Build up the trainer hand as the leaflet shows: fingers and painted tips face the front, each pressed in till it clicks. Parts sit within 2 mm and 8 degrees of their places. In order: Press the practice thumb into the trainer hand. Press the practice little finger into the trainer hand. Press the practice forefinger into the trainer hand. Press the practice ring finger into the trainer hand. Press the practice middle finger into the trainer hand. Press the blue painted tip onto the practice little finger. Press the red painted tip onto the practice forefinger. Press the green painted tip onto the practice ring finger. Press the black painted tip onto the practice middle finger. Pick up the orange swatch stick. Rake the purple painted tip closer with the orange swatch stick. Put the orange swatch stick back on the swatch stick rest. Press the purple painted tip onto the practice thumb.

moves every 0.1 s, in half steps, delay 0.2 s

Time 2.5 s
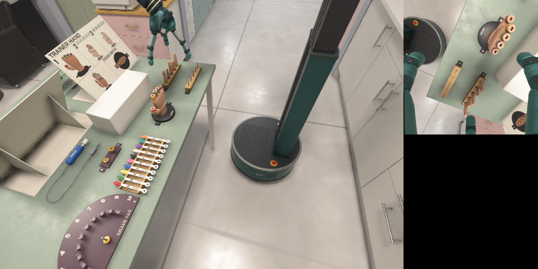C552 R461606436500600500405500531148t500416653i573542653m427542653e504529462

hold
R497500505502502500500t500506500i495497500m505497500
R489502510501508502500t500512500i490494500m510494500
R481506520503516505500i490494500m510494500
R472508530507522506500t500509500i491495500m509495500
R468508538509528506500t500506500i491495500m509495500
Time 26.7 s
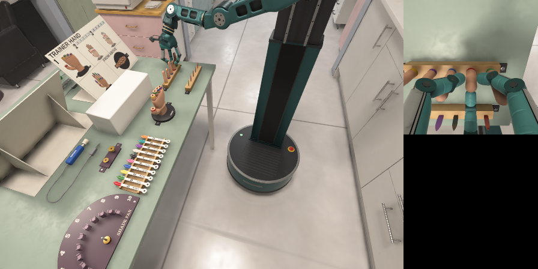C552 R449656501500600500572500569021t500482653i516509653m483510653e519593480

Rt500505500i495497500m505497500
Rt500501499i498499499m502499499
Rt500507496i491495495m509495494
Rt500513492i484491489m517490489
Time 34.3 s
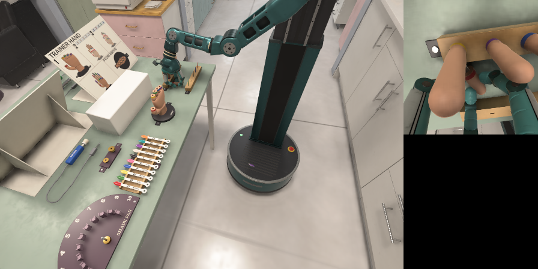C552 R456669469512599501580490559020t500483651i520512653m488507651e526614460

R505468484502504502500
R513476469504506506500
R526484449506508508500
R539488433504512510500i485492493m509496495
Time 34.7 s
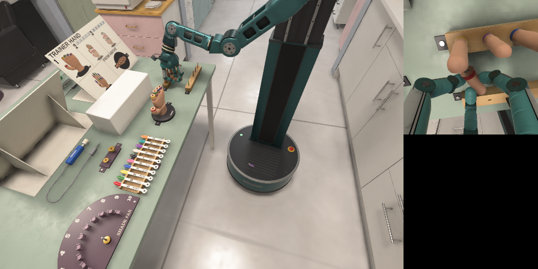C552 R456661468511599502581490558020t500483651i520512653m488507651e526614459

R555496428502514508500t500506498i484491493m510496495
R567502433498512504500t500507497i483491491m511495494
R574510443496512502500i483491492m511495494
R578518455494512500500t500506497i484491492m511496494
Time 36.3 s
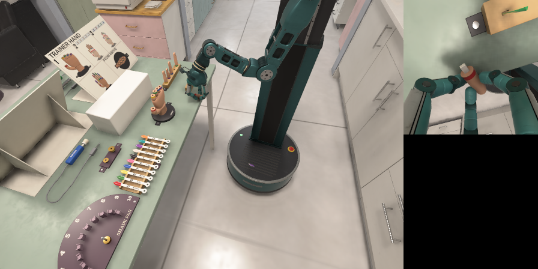C552 R486669441500600500592500540019t500483651i520512653m489506651e563637444

R498508500t500505498i483491492m511498495
R498510500i483491492m511498495
Ri483491492m511498495
Ri483491491m511499495
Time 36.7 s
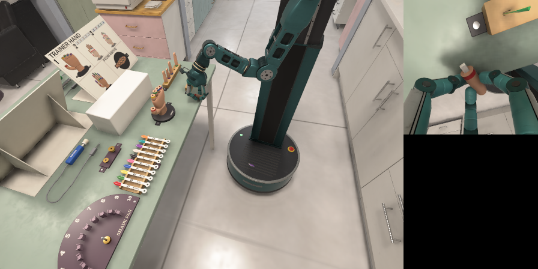C552 R486670441500600500592500540018t500483651i520512653m489506650e563637444

Ri482491491m511499495
Ri483491492m511499496
Rt501505498i484492493m509499496
Rt500502499i493496497m504500498
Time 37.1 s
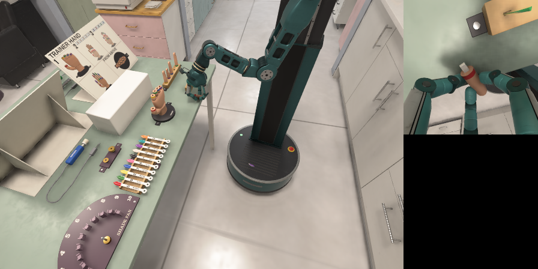C552 R486670441500600500592500540018t500483651i520512652m490506650e563637444

R500506500t500499500i500500501m499500500
Ri501500500
Rt500498500i501501500m498501501
Rt500498500i501501499m497501501
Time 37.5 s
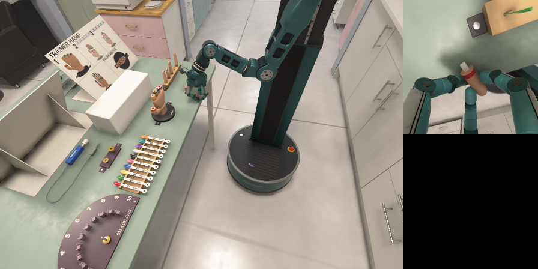C552 R486670441500600500592500540021t500482651i521512653m489506650e563637444

Rt500496500i503501500m496503501
Rt500492501i506503500m487508502
Rt500492501i506503500m486508502
Ri506504500m490505502
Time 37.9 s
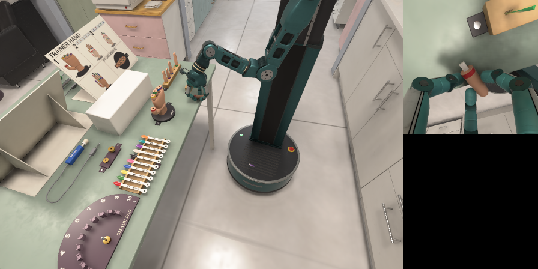C552 R486671441500600500592500540026t500479651i523513652m486508651e563637444

Ri505503500m496502501
R500494500
R500484500
R500474500i498499500
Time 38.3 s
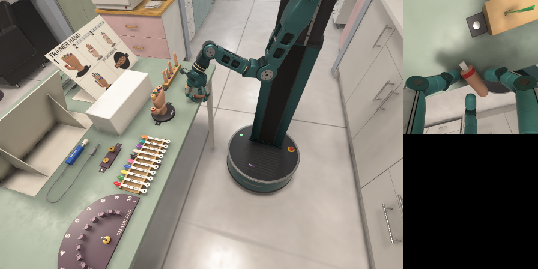C552 R486671441500600500592500540044t500472652i529517652m475514653e563637444

R500468500i495497500
R500470500
R500480500
R500490500
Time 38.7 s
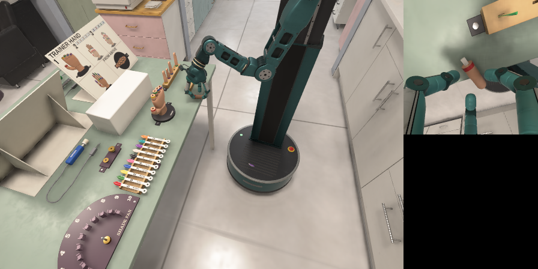C552 R486665441500600500592500540043t500472652i527516652m475514653e561637444

hold
hold
hold
hold
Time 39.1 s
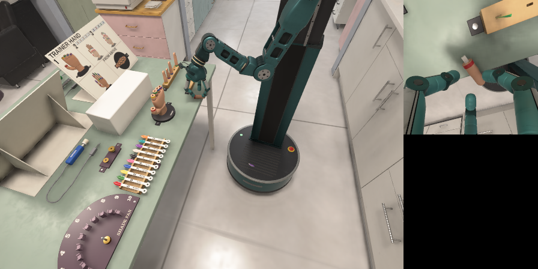C552 R486663441500600500592500540041t500472652i525515652m475514653e560637444

R498500500500498506500t500504500i497498500m504498500
R498500500500496512500t500505500i496498500m505497500
R500502500499492520500i496498500
R500502502499490526500t500501500i498499500m501499500
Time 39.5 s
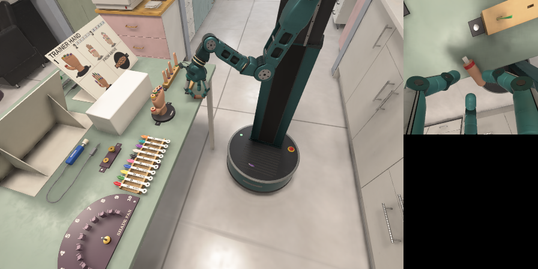C552 R485663441497600500591503541038t500474652i524514652m477514653e560637444

R498500502499488530500t500504499i495497498m505497498
R498496502499486532500t500501500i498499500m501499500
R500494500497486534500t500503499i497498499m504498498
R500494500497486534500t500506498i493496497m508495497
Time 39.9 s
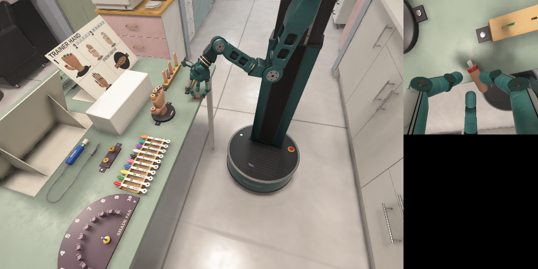C552 R484663441477597498585521548028t500478652i520511652m481511652e570639444

R500494502497486534500t500499501i500500501m499501501
R500496502495486534500t500498501
R498498500495486534500m495503502
R498502498495486534500
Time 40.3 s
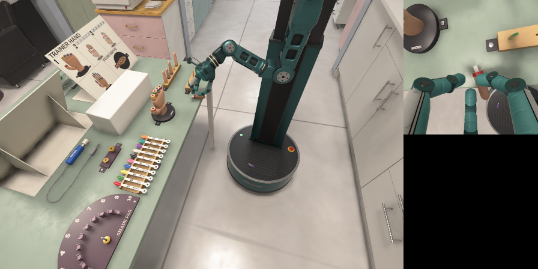C552 R483661441451587491569545557024t500479652i517510652m483510652e585640442

R500504498497486536500
R500506498497488536500
R498504498499490536500
R496498498501490534500
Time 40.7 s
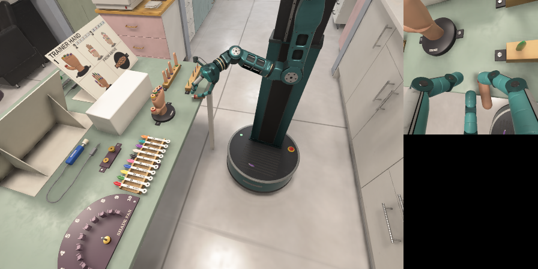C552 R483661441433573484551560561028t500478652i519511653m481511652e591640440

R490486502499488530500
R484478505499486526500
R480476507499486520500
R482478503501484516500
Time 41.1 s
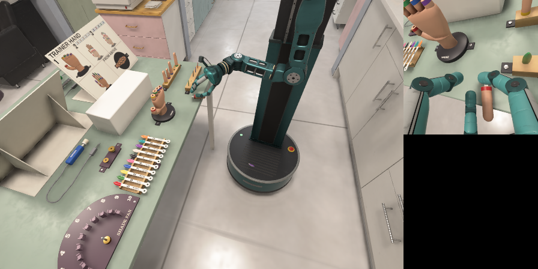C552 R481659441420555477530571564028t500478652i519511653m481511652e594640438

R492492492501482520500
R503506480501482524500
R511516476499488530500
R521522475497494534500
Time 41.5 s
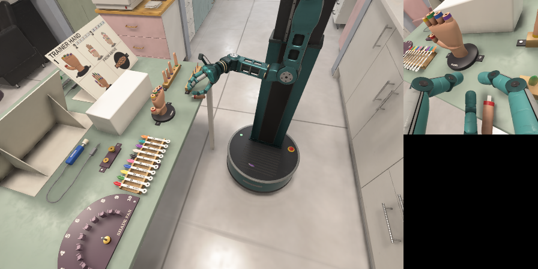C552 R478656440415542467510574567028t500478652i519511653m481511652e588640441

R529526479497504536500
R533526487497512534500
R538528498497520530500
R542530506497524526500
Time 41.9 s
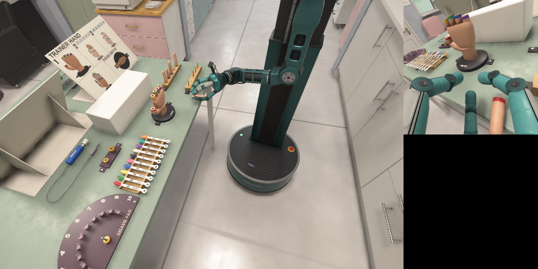C552 R483660435408519466491575566028t500478652i519511653m481511652e590640440

R545532514499528522500
R547532518503532518500
R547532520506530512500
R543528522506528508500
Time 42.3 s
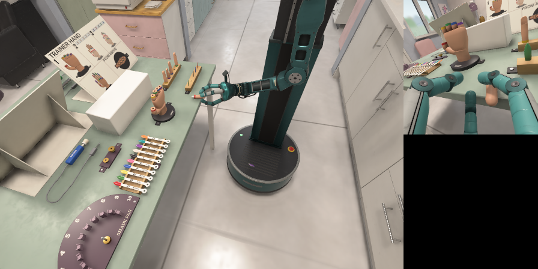C552 R492666437401500484489574567028t500478652i519511653m481511652e595640437

R533522519504522506500
R522516513504516502500
R502508508502510500500
R486502501
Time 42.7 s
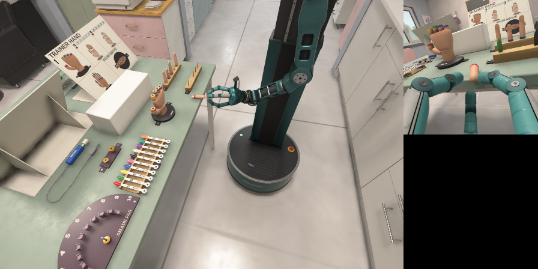C552 R501671442400494503498571570028t500478652i519511653m481511652e600639436

R484500499
R494500500
hold
hold
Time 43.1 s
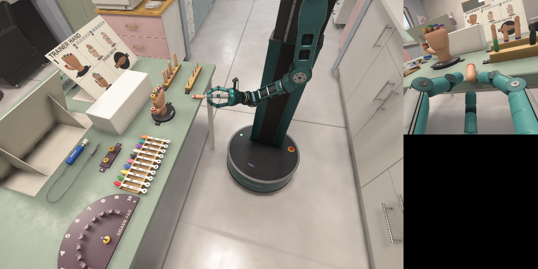C552 R499672443400494506500571571028t500478652i519511653m481511652e599639437

hold
R486500501
R472502503
R468500501
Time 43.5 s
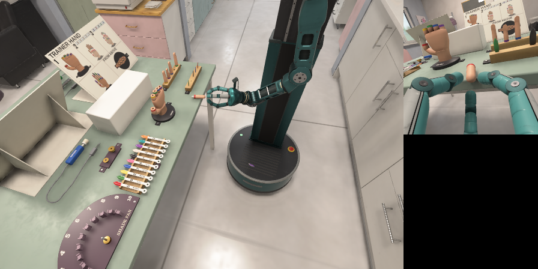C552 R499672443400494506500571571028t500478652i519511653m481511652e599639437

R474500501500500500500
R486500499
hold
hold
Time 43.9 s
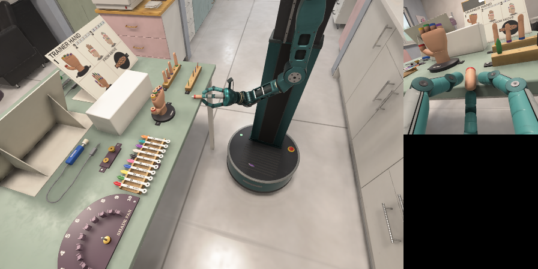C552 R493672443400494506500571571028t500478652i519511653m481511652e594640439

hold
Rt500505500i495497500m504498500
hold
Rt500505500m504497500
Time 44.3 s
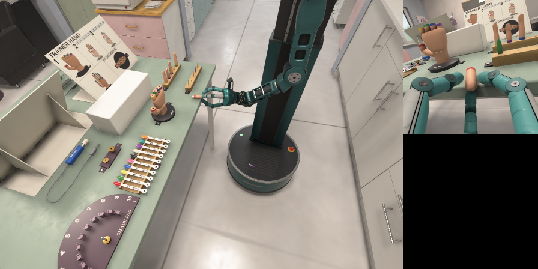C552 R493672443400494506500571571028t500478652i519511653m481511652e594640439

Rt500505500i495497500m505497500
Rt500505500i495497500
Rt500505500i495497500m505497500
Rt500499500i499500499m505497500
